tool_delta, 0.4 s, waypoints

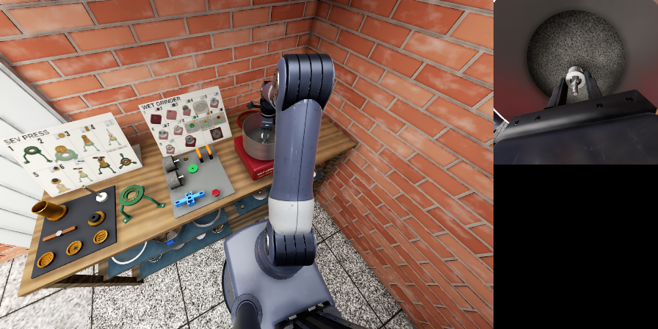R 91 569 586, -1 100 -1, 14 1 99, 34. Base. Camera 757, 0 81 58, 100 0 0

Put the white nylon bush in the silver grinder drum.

R499500524500500500466
